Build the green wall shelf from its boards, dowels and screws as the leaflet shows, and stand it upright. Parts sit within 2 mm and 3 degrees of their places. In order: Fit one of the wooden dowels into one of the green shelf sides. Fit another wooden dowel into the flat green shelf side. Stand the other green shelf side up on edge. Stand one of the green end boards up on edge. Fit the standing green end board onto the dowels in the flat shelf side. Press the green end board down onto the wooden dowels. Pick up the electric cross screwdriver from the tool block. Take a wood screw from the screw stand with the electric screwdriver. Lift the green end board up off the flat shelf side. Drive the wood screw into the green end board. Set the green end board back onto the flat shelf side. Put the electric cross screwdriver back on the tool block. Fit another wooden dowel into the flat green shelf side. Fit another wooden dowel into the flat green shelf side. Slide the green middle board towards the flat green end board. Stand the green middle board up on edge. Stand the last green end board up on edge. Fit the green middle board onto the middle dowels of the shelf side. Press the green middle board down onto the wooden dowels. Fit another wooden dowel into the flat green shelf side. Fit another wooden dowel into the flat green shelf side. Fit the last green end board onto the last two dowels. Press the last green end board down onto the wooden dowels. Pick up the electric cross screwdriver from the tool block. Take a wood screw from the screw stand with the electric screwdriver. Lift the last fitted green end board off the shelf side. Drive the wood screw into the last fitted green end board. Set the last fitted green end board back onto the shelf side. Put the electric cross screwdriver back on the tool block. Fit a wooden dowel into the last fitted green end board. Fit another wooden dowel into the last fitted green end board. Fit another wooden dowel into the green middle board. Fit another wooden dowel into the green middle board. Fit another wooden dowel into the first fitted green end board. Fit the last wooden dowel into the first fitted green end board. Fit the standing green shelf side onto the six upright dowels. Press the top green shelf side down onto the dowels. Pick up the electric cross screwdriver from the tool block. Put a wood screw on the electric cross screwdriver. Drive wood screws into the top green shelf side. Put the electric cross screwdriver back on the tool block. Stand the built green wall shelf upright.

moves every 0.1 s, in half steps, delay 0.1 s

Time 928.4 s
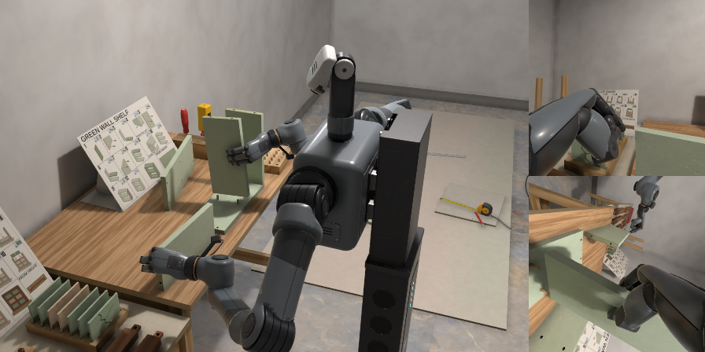C529 R474722683414535536461498408011t517532623i525559624m506559624r486559620e608684679 L420737565439554558577556529000t523456581i523453624m506456575r487460567e498708462

R502498500
Rt510550467r501492497
R500498500502498504500
R500496500506498508500
R500496502510498512500
R500496502510496512500
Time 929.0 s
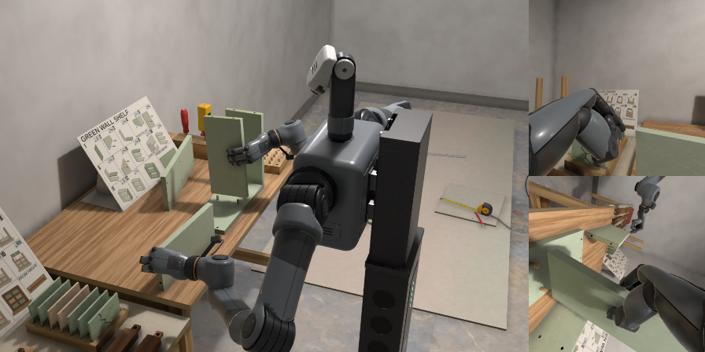C529 R474722683412531536462500408011t518531623i525559624m506558624r487557620e609687678 L420737565439554558577556529000t523456581i523453624m506456575r487460567e498708462

R500498500508496510500
hold
hold
R502496498500500502500
hold
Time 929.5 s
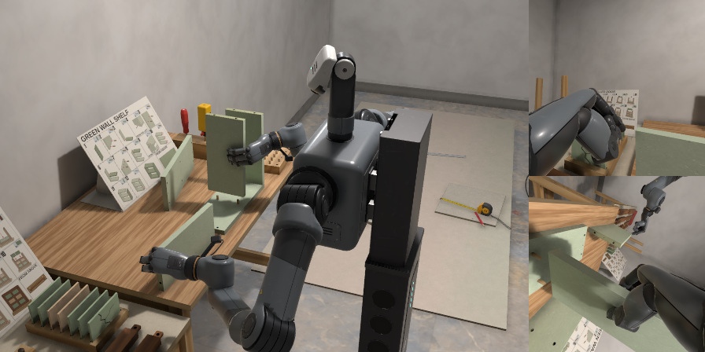C529 R473721683410525536463502407011t518531623i525559624m506558624r487557620e609691676 L420737565439554558577556529000t523456581i523453624m506456575r487460567e498708462

R500502498502500500500
R500514498506498498500
R500522498510498498500
hold
R502502500
